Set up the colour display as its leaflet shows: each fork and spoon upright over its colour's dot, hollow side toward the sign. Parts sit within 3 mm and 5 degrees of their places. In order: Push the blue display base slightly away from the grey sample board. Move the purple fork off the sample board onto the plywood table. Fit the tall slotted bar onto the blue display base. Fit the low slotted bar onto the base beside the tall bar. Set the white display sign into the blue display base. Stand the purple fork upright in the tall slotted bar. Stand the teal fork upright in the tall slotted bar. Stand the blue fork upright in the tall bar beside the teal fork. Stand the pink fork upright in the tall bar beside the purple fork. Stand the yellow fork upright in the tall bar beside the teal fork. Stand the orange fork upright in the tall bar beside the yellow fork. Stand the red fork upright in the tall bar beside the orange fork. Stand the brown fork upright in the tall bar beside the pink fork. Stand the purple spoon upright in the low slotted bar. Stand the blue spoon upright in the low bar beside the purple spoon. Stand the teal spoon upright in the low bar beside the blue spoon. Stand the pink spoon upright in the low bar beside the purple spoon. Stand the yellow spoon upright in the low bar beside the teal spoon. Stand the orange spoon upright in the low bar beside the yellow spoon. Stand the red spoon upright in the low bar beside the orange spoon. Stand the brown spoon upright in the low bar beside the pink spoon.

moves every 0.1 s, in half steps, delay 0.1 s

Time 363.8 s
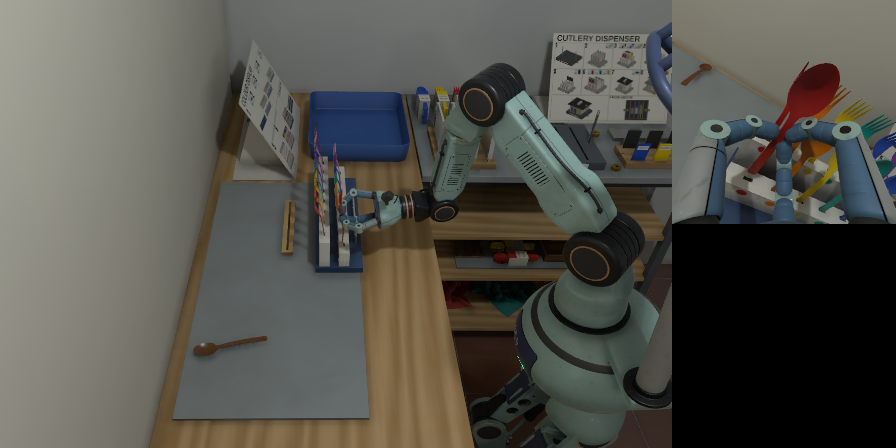C541 R505742541401512492491499600008t500485632i508505631m491506631e578651527

R504506501
R501506501
R500506500t500506496i500496499
R500506500
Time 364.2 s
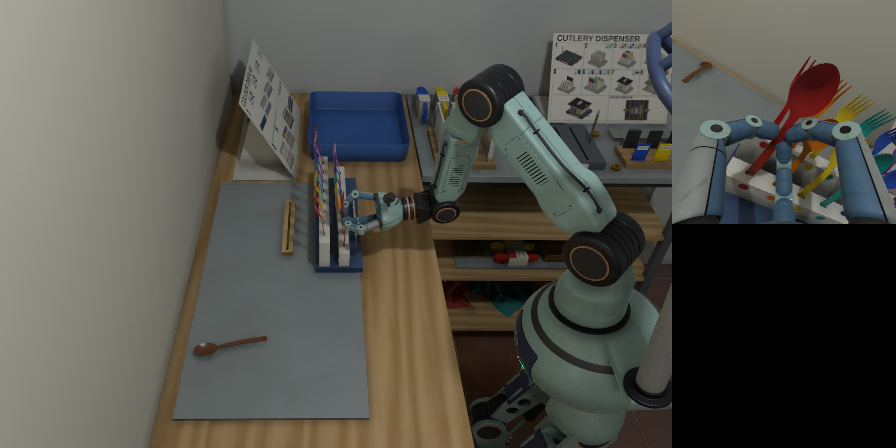C541 R505744542401512492492499600008t500485632i508505631m491506631e578652528

R500504500
R500504500
R500504500
R500500500
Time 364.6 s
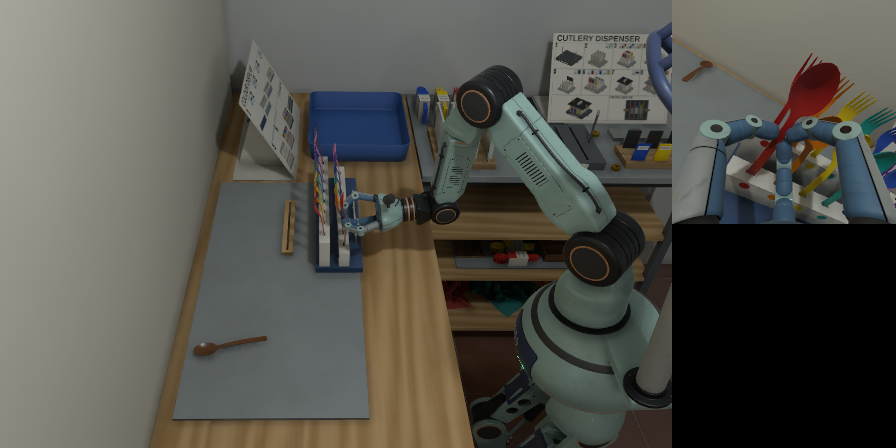C541 R505745542401511492492499600008t500485632i509505632m491506631e577653529

hold
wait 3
Ri498495497
R501500501
R501498501
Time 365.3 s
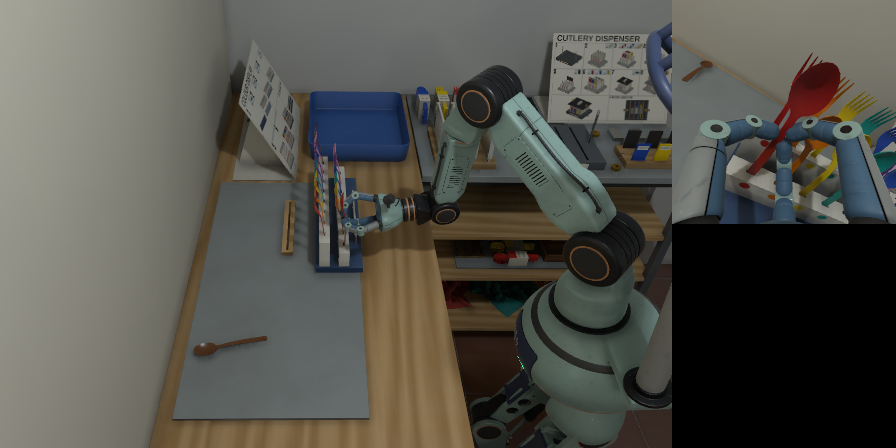C541 R505745542401512492492499600008t500485632i509505632m491506631e577653529

R500496500
R497496500
R497496500
R497500500
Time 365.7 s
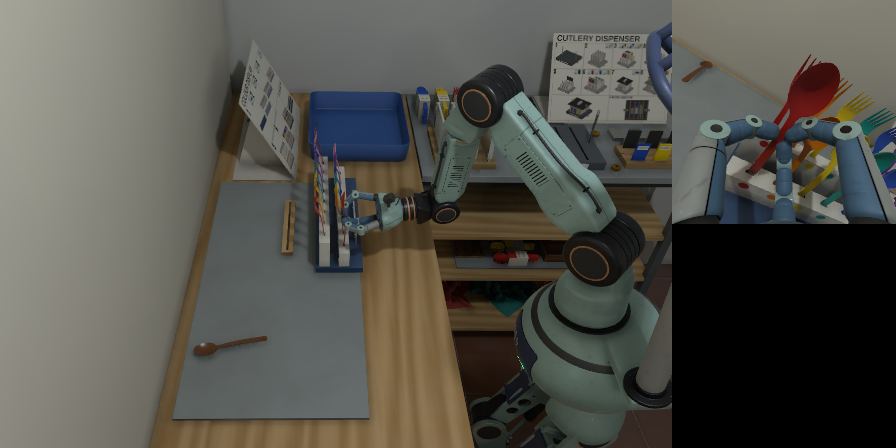C541 R505744542401512492492499600008t500485632i509505631m491506631e578653528

hold
R500504500
R500504500
R500506500
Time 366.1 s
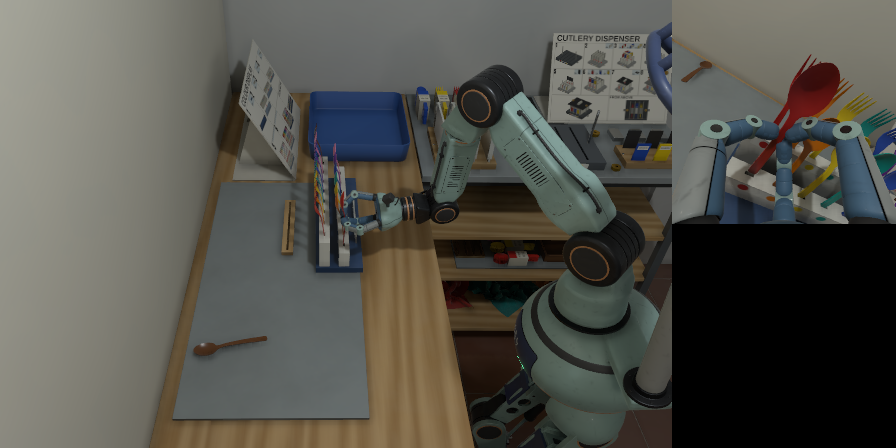C541 R505744542401512492491499600008t500485632i509505631m491506631e577653528

hold
R500500500
hold
hold
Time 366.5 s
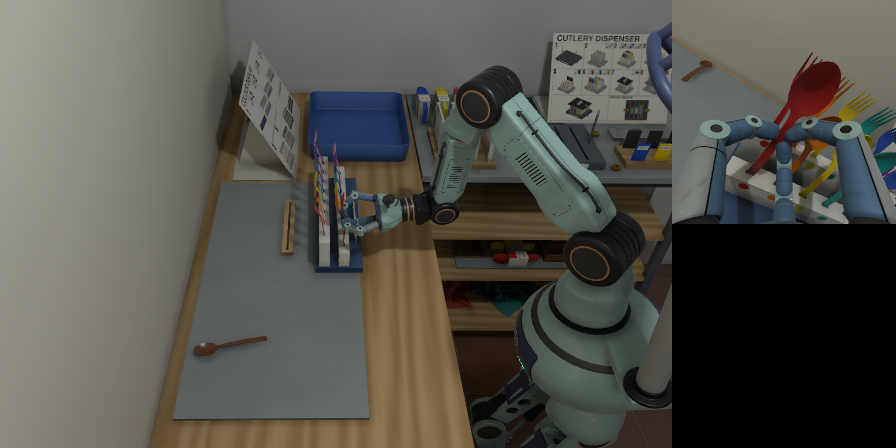C541 R505745542401511492492499600008t500485632i509505631m491506631e577653528

Ri499496499
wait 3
R500498500
R500496500
R501494499
R504496498
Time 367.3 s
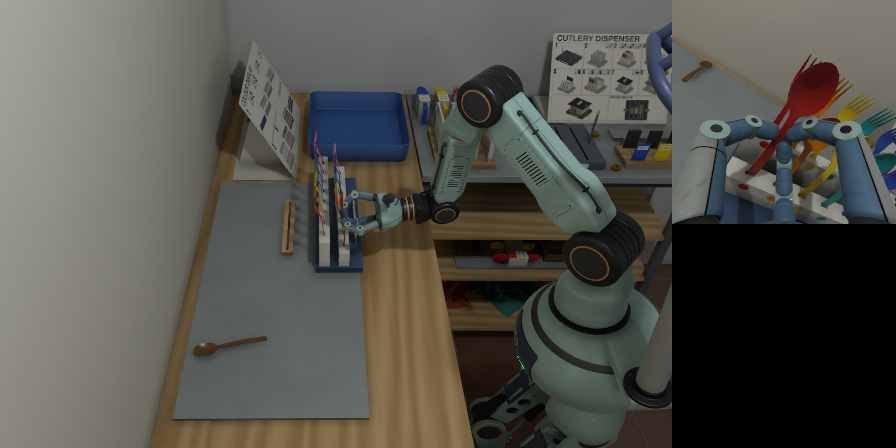C541 R505744542401512492492499600008t500485632i509505632m491506631e577653528

R503500500
R500504500
R500504500
R500504500
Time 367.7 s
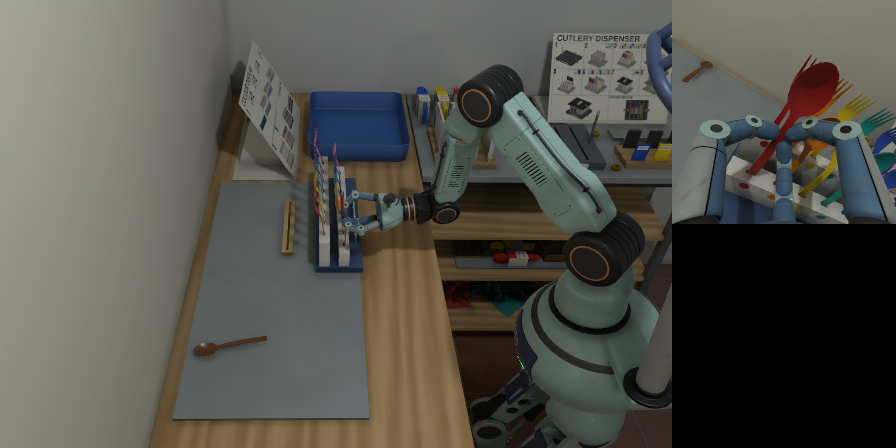C541 R505744542401512492492499600008t500485632i509505632m491506631e578653528

R500504500
R500504500
R500506500
R500500500
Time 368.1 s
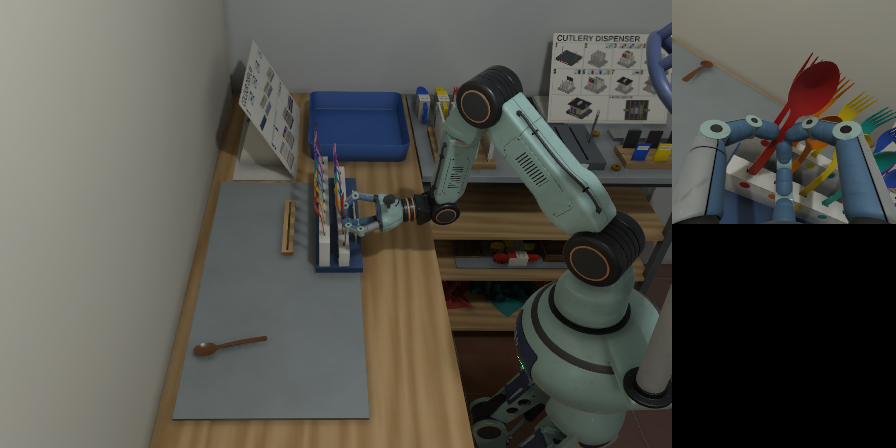C541 R506745542401511492492499600008t500485632i509505632m491506631e577653529

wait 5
R500500500t500507496i498495497m499496499
R500498500
R500494500
R497494500
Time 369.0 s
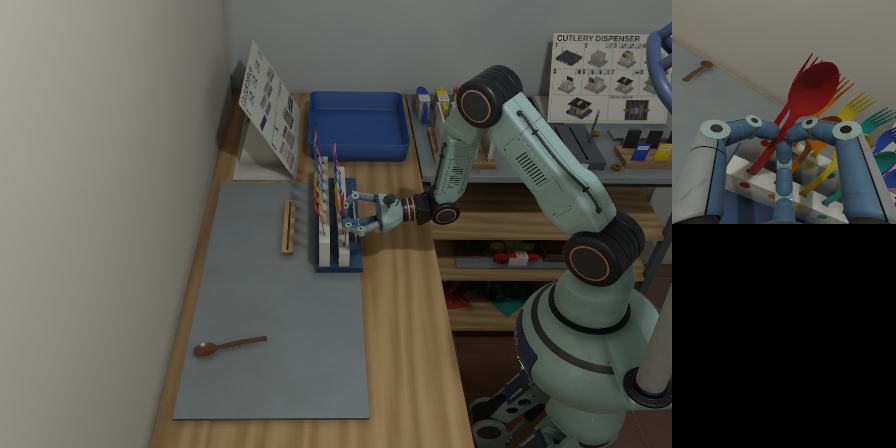C541 R506745542401512492492499600008t500485632i509505632m491506631e577653528

R496498499
hold
R500504500
R500506500
